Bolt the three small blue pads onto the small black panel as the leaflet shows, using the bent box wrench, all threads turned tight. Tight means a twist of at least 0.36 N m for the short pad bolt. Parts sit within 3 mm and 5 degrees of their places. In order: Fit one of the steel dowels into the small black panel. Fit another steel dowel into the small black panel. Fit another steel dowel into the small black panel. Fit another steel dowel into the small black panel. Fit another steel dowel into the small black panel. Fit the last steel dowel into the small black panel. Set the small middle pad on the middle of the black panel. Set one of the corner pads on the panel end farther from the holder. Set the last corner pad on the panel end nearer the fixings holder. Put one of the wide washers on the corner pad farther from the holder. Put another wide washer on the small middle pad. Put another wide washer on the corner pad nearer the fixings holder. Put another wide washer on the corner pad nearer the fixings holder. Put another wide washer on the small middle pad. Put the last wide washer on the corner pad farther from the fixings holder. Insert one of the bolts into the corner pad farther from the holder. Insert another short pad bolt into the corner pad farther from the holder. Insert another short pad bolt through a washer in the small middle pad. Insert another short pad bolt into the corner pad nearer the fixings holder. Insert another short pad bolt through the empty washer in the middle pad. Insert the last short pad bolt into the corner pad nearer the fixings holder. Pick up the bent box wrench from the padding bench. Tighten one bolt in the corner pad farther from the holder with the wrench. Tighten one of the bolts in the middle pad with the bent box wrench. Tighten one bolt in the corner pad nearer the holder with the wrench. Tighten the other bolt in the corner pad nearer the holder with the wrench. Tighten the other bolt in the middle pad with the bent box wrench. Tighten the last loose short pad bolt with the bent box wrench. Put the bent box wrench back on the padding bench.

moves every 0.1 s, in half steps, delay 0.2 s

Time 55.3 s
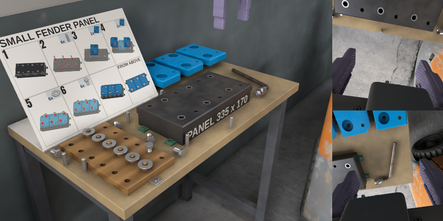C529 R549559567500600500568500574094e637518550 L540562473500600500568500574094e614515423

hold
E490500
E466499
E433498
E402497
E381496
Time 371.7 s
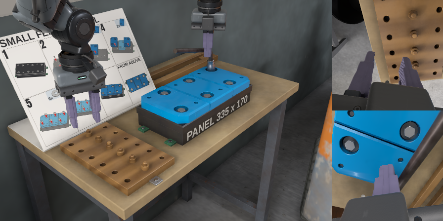C529 R526595508500600500402500519000e612519491 L454603423500600500589500546040e466499354

R524498614500496500500
R576500593
R615502538500496500500
R622502479500496500500
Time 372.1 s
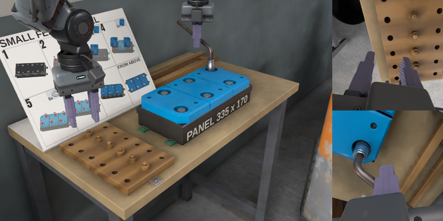C529 R529595531500600500401500516000e603520483 L453603423500600500589500546040e465499354

R592502423501496499500e590444446
R539498390503496500500
R470498386501496501500
R423500405499496499500
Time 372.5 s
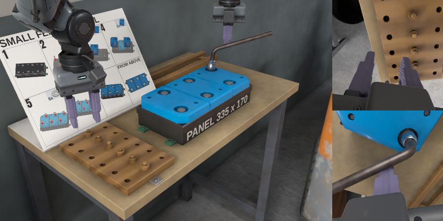C529 R547595518500600500401500513000e621510473 L454603423500600500589500546040e466499354

R392502464499496499500
R382500523
R408498577499496501500
R456498615
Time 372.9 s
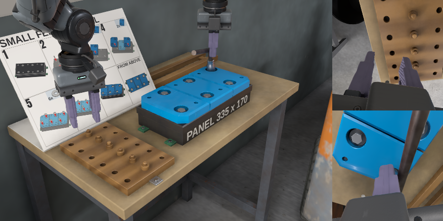C529 R527595509500600501401500510000e613518491 L454603423500600500589500546040e466499354

R527500614500496500500
R580500589500496500500
R615500532500496500500
R620500473500496500500e560454414
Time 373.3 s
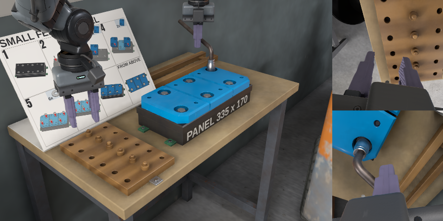C529 R530595531500600499400500507000e603520482 L454603423500600500589500546040e465499354

R588500421501496499500e587444446
R535500388503496500500e603452508
R467500388500496500500
R418500409500496500500
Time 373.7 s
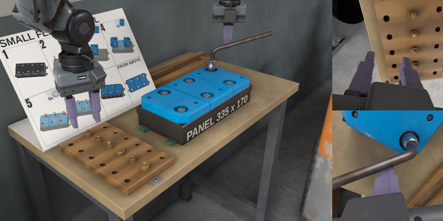C529 R548595517500600500400500504000e621510472 L454603423500600500589500546040e466499354

R388500468500496500500
R384500526499496499500
R411498580497496500500
R461498616499496501500
